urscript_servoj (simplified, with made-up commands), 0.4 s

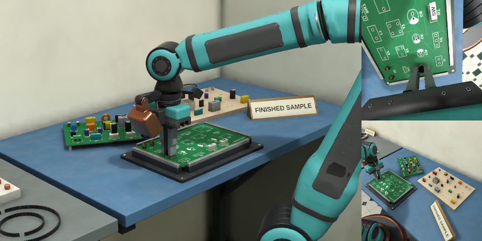R joints -24 -28 135 0 73 -62, 336 120 46, 0 0 -100, -100 8 0, 13. Base. Camera -585 1161 601, 61 -72 -33, -77 -64 -1
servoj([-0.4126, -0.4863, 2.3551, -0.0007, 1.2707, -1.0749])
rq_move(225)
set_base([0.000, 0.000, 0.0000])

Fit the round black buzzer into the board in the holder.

servoj([-0.4135, -0.4846, 2.3609, -0.0007, 1.2629, -1.0740])
rq_move(235)
set_base([0.000, 0.000, 0.0001])
